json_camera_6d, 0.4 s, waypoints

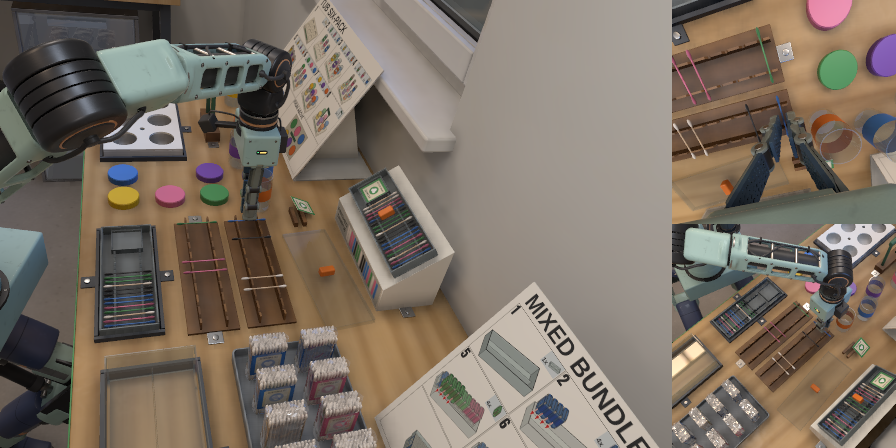R -162 -32 1033, -18 76 63, -29 -65 70, 11. Camera 701, 18 -76 -63
{"arm": {"position": [-0.162, -0.032, 1.033], "rotation": [-0.940, 0.054, -0.338, -0.290, -0.650, 0.703], "gripper": 0.011}}

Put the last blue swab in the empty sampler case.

{"arm": {"position": [-0.165, -0.018, 1.043], "rotation": [-0.943, 0.055, -0.327, -0.281, -0.653, 0.703], "gripper": 0.011}}
